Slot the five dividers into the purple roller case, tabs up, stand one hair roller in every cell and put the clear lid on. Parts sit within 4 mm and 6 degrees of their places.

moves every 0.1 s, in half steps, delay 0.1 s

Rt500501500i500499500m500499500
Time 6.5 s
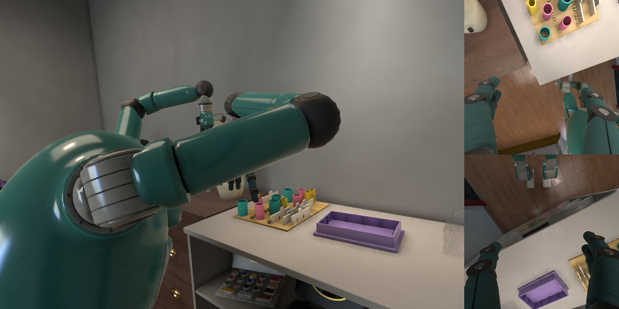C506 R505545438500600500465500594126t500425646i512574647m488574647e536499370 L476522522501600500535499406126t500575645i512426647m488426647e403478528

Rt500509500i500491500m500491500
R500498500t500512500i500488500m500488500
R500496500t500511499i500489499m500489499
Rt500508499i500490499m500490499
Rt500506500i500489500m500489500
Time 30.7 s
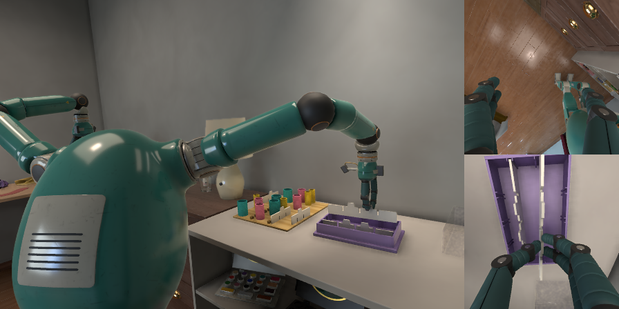C506 R606572469500600501562499578000t500493645i512508647m488507646e552494420 L341522544501600501599499483126t500575645i512426647m488426647e298478484

R498510499511490498500
R498516499512490496500
R497520500510494497500
R498522499
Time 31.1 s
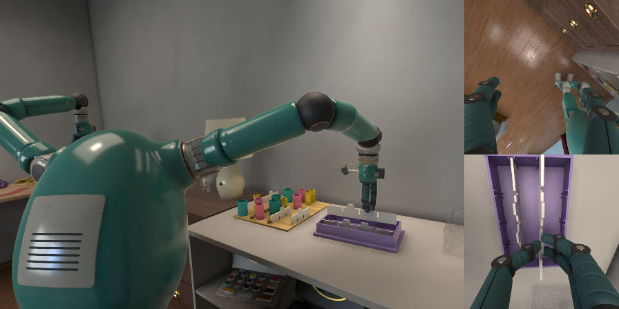C506 R606576469502599510557491582000t500493645i512508647m488507646e551494417 L341522544501600501599499483126t500575645i512426647m488426647e298478484

R500516500502498501500
R500510500
R499504502500500500500
R499502502
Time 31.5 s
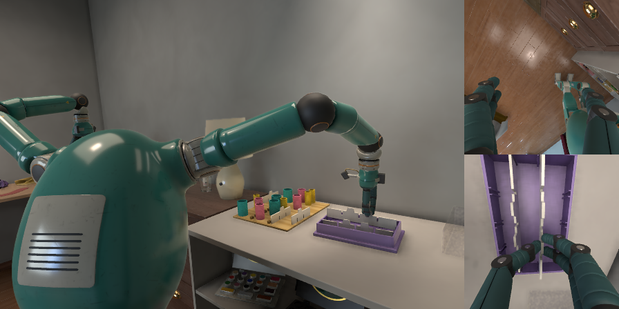C506 R606578469501599511556490582000t500493645i512508647m488507646e551495417 L341522544501600501599499483126t500575645i512426647m488426647e298478484

Rt500518491i500482491m500485493
Rt500520489i500480490m500483492
Rt500517492i500484493m500486494
Rt500506498i500495498m500495498
Rt500499500i500501500m500501500
Rt500498500i500502500m500502500
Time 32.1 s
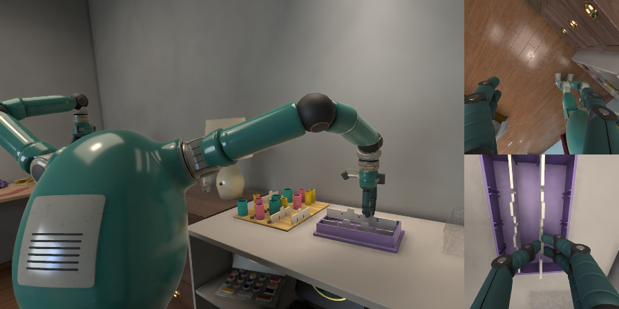C506 R606578469501599511557490582000t500492646i512508647m488508647e551495417 L341522544501600501599499483126t500575645i512426647m488426647e298478484

Rt500497499i500503499m500503499
Rt500496499i500504499m500504499
Rt500494500i500506500m500506500
Ri500504500
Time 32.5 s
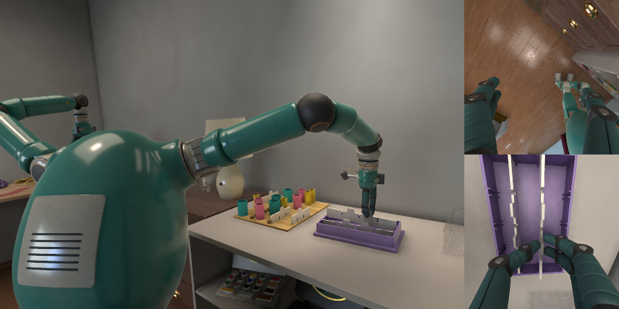C506 R606578470501599511557490582009t500487645i512513646m488512646e551495417 L341522544501600501599499483126t500575645i512426647m488426647e298478484

hold
hold
hold
hold
R495500504498502499500
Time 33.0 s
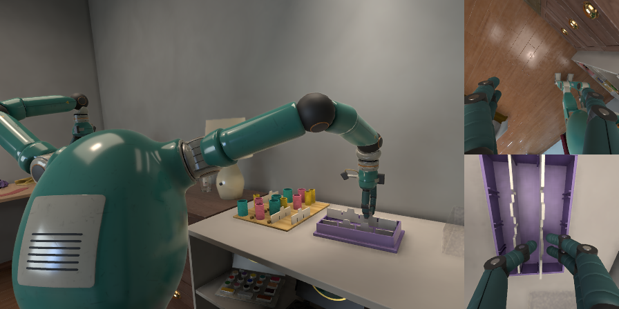C506 R606578470501599511557490582014t500484646i512515646m488515647e551495417 L341522544501600501599499483126t500575645i512426647m488426647e298478484

R481500516494508498500
R470502528490512498500
R475506524491510499500
R486510512t500504500i500496500m500496500
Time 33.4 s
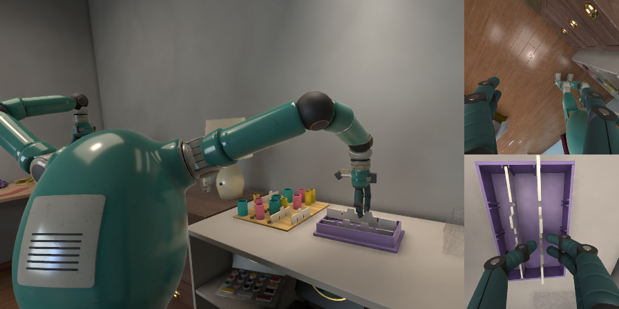C506 R601579474503600505562494579014t500484646i512515646m488515647e551494419 L341522544501600501599499483126t500575645i512426647m488426647e298478484

R495508504t500505500m500495500
R500504500t500505500i500496500m500495500
Rt500505500i500496500m500495500
Rt500505500i500496500m500495500
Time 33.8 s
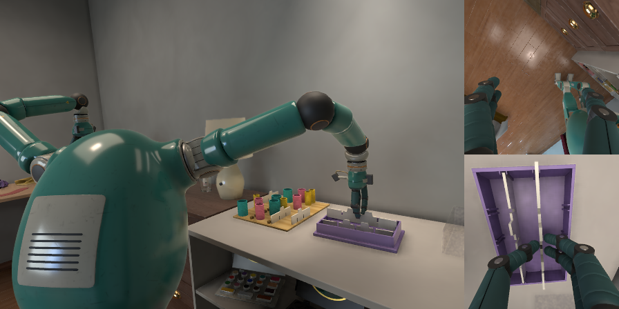C506 R601580474503600505562494578004t500489646i512511646m488510647e552494420 L341522544501600501599499483126t500575645i512426647m488426647e298478484

R500502500t500505500i500495500m500495500
Rt500500499i500495500m500500499
R500508500t500510495i500494497m500492496
R500516500t500520489i500487493m500485492
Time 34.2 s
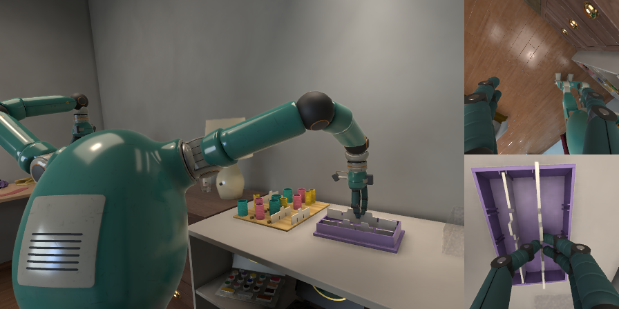C506 R601580474503600505562494578000t500491646i512508647m488508646e552494420 L341522544501600501599499483126t500575645i512426647m488426647e298478484

R500520500t500527484i500482490m500480490
R500522500t500525485
R500522500
R500522500
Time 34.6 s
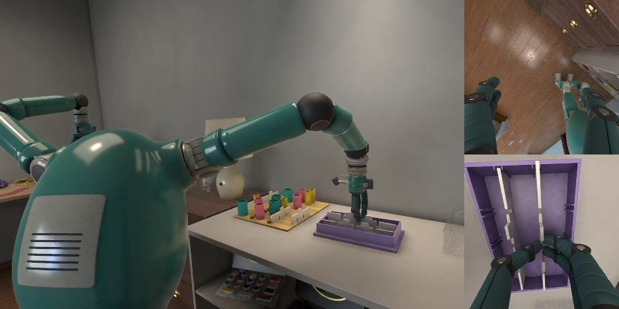C506 R601585474503600505562495578000t500493645i512507646m488507646e552494421 L341522544501600501599499483126t500575645i512426647m488426647e298478484

R502522501
R502518501
R502516501
hold
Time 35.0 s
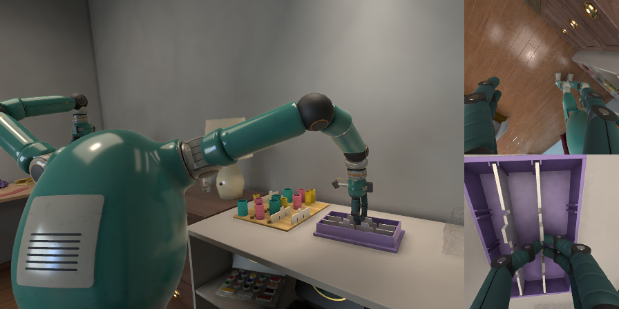C506 R600586474504600505562494578000t500493644i512507646m488507646e553495422 L340522544501600501599499483126t500575645i512426647m488426647e298478484

R502516501
hold
Rt500518490i500486493m500485493
R502510501t500506497i500495498m500495498
R502504501t500499500i500501500m500501500
R500498500t500498500i500502500m500502500
R499492502t500497500i500503500m500503500
R499488502t500497500i500504500m500504500e499504492
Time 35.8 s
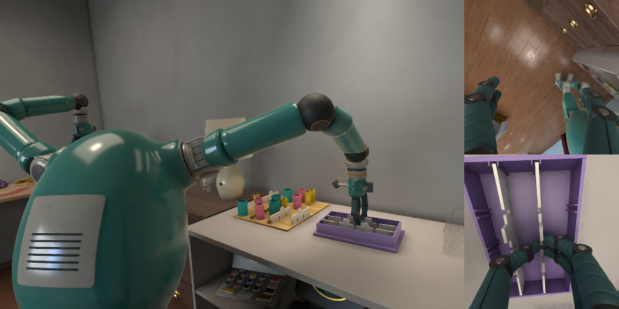C506 R600586474503600505562495578003t500489645i512510646m488510646e552494422 L341522544501600501599499483126t500575645i512426647m488426647e298478484

R499482502t500495500i500505500m500505500
R497460505500498500500
R491438513500494500500
R478446538500484500500t500498501
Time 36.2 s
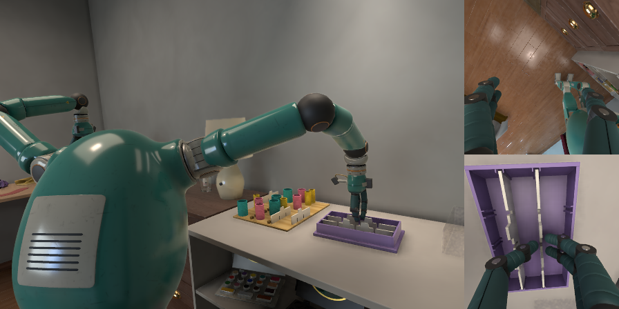C506 R600579475503600505561494579012t500485645i512514646m488514646e551494419 L341522544501600501599499483126t500575645i512426647m488426647e298478484

R462468568500474500500
R449488594498464499500
R441496605498458499500
R437500610500456500500
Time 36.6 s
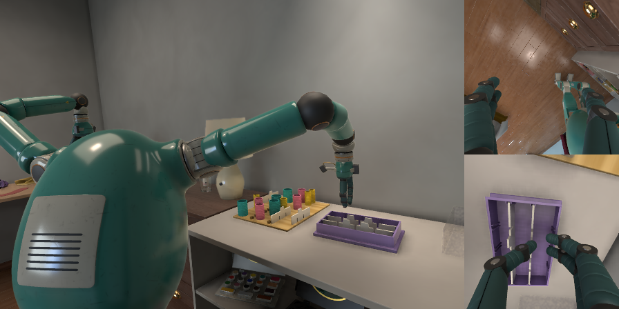C506 R591573490503600505543494590014t500483646i512515646m488515646e554495426 L341522544501600501599499483126t500575645i512426647m488426647e298478484

R437502610500456503500
R439502611500456500500
R439500611500456500500
R437500610500456500500
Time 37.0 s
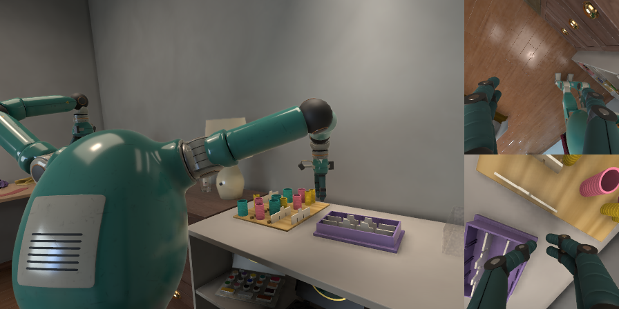C506 R576573517501600505507495600014t500483646i512515646m488515646e557499442 L341522544501600501599499483126t500575645i512426647m488426647e298478484

R437502610500456500500
R437502610500456500500e494518596
R439500611500456500500e485514602
R439498611502456501500
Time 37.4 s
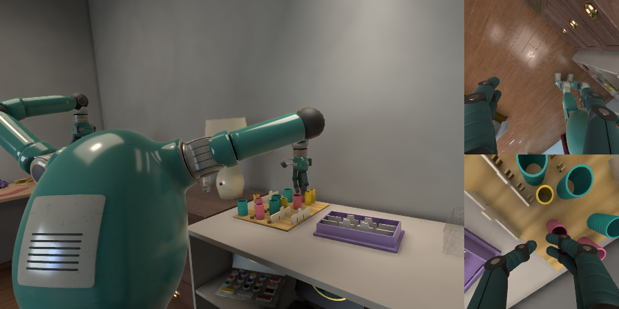C506 R563573538499600505478495597014t500483646i512515646m488515646e556503464 L341522544501600501599499483126t500575645i512426647m488426647e298478484

R437502610500456500500
R437502610500456500500
R438504608500458500500
R442506599500460500500
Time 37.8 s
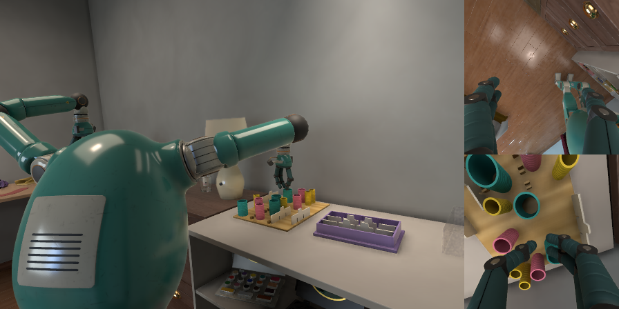C506 R550573561497600504448495585014t500483646i512515646m488515646e547508487 L341522544501600501599499483126t500575645i512426647m488426647e298478484

R449506586500464500500
R466504559502476501500
R483504532503488500500
R496502509501496498500
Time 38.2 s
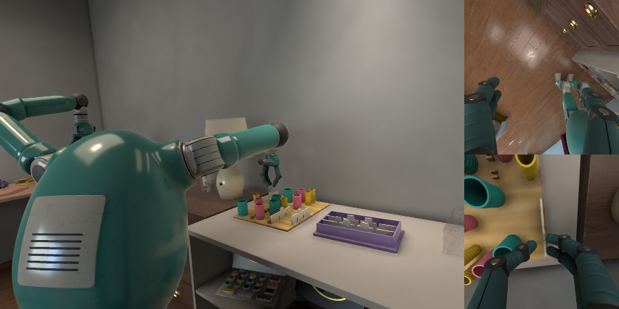C506 R540574577496600504430495571014t500483646i512515646m488515646e538512500 L341522544501600501599499483126t500575645i512426647m488426647e298478484

R499500502
hold
hold
R501504498
R500510497
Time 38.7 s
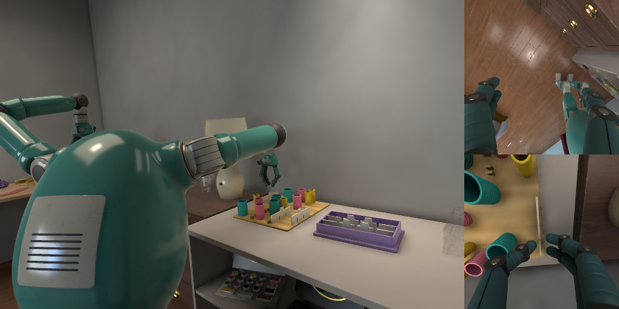C506 R540574578496600504429495571014t500483646i512515646m488515646e538512500 L341522544501600501599499483126t500575645i512426647m488426647e298478484

R498522496e502502497
R498532496502500501500e505506496
R500538497
R501538498t500505500i500497501m500497501
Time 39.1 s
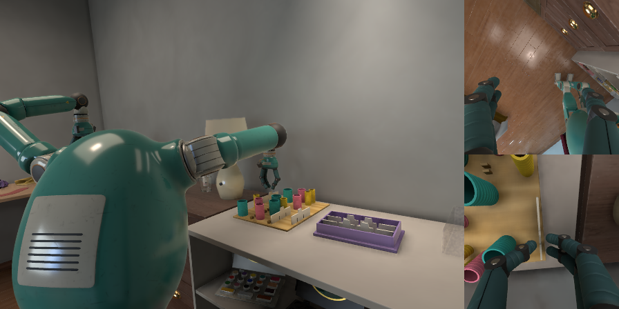C506 R540579577496600504429494571014t500483646i512515646m488515646e539514500 L341522544501600501599499483126t500575645i512426647m488426647e298478484

R500524500t500506500i500496501m500496501
R500514500t500506499i500496500m500496500
Rt500506500i500494500m500494500
Rt500505500i500494500m500494500
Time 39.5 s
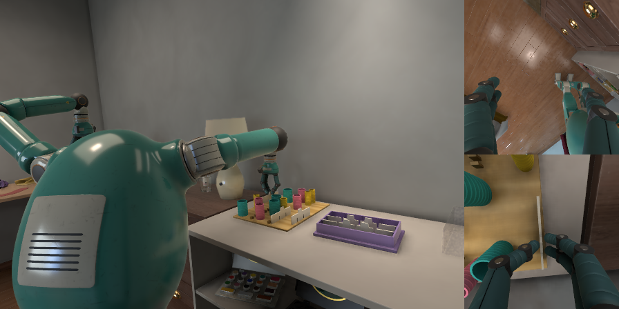C506 R540584577496600504429494571005t500490646i512511647m488511647e539515500 L341522544501600501599499483126t500575645i512426647m488426647e298478484

R500500500t500502500i500494500m500494500
Rt500506497i500496498m500496498
Rt500516491i500489494m500489494
Rt500525485i500483490m500483490
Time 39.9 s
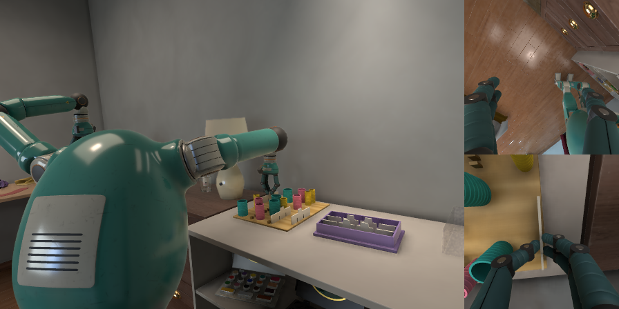C506 R540584577496600504429494571000t500491646i512508647m488508647e539515500 L341522544501600501599499483126t500575645i512426647m488426647e298478484

R500498500t500525485i500481490m500481490
R500484500
R500462500i500481490
R500434500
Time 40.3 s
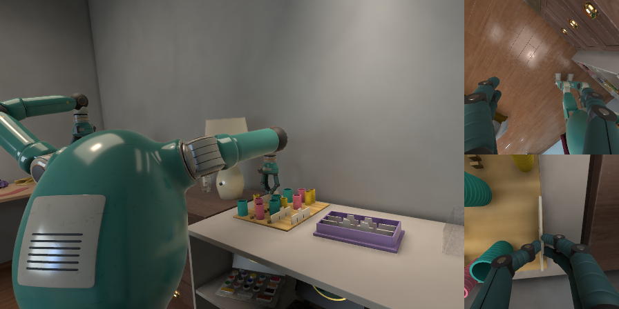C506 R540582577496600504430494571000t500493645i512508646m488507646e539514499 L341522544501600501599499483126t500575645i512426647m488426647e298478484

R501416496500504500500
R508428481500514500500
R518454464500528500500e525466464
R533478440500548500500
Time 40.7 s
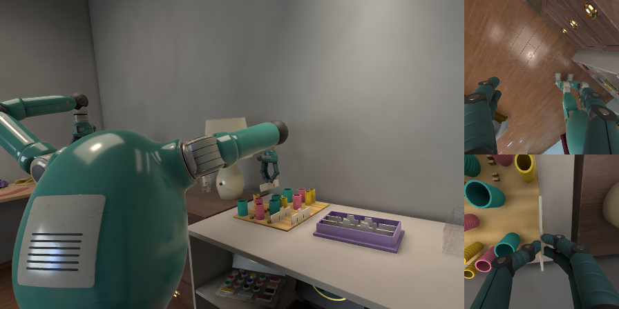C506 R541567574496600505435494575000t500493645i512508646m488507646e542507495 L341522544501600501599499483126t500575645i512426647m488426647e298478484

R542492420500564500500
R547500409499572502500
R549500407499576502500
R549500407500576500500
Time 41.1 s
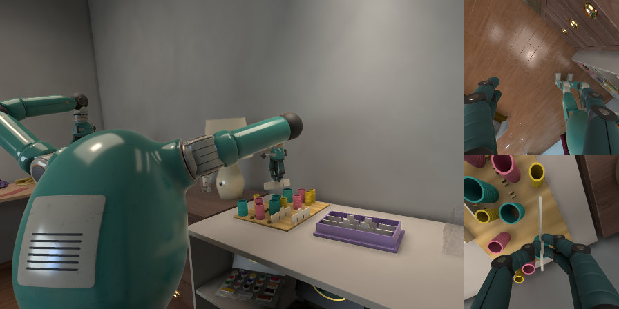C506 R550565557499600506476494597000t500493645i512508646m488507646e552503476 L341522544501600501599499483126t500575645i512426647m488426647e298478484

R549500407500576500500
R549500407500576500500
R549500407500576500500
R547500406499574502500
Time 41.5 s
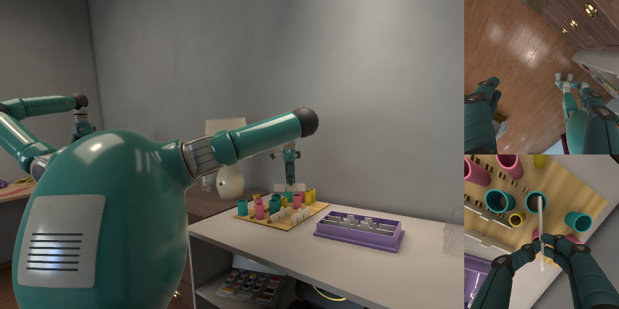C506 R561565537502600506532493595000t500493645i512508646m488507646e557500456 L341522544501600501599499483126t500575645i512426647m488426647e298478484

R546498407499574502500
R547500409500576500500
R549500407500576500500
R549500407500574500500
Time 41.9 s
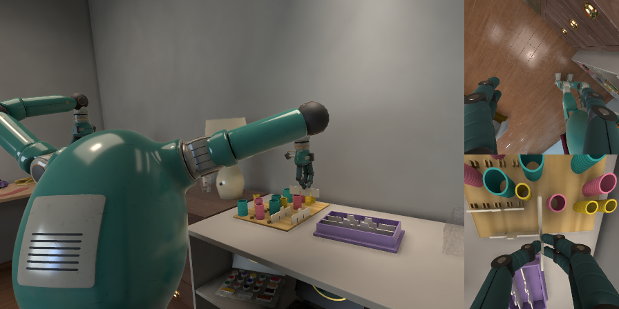C506 R573566515505600504582494557000t500493645i512508646m488507646e557497439 L341522544501600501599499483126t500575645i512426647m488426647e298478484

R549498407499574502500e490496431
R549500407499576502500e487500435
R547500409500576500500e485498438
R549500407498574499500
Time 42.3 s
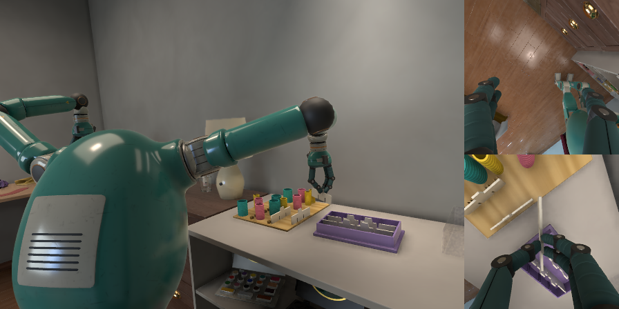C506 R582566497505600501599495512000t500493645i512508646m488507646e554496424 L341522544501600501599499483126t500575645i512426647m488426647e298478484

R549500407498574499500
R547508409500574500500
R546514415500570500500
R536524432498554499500
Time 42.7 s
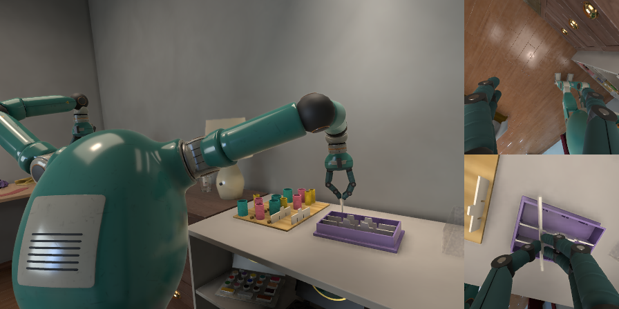C506 R592567477505600498591495458000t500493645i512508646m488507646e550494415 L341522544501600501599499483126t500575645i512426647m488426647e298478484

R525530454500538500500
R513526475500520500500
R504516491
Re501508498
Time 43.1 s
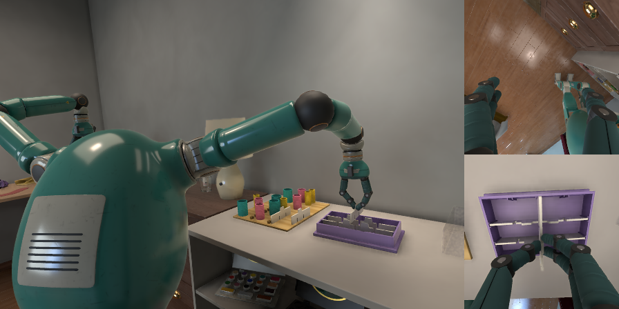C506 R597572469504600497578495438000t500493645i512508646m488507646e549494414 L341522544501600501599499483126t500575645i512426647m488426647e298478484

R500502500500500500500
hold
hold
R499500504501498496500
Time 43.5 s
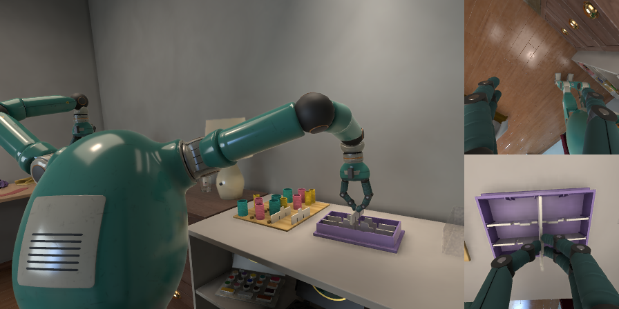C506 R597573468504600497578495437000t500493645i512508646m488507646e549495413 L341522544501600501599499483126t500575645i512426647m488426647e298478484

R499500504501496491500
R498504503502494490500
R499510502502494490500
R499520502
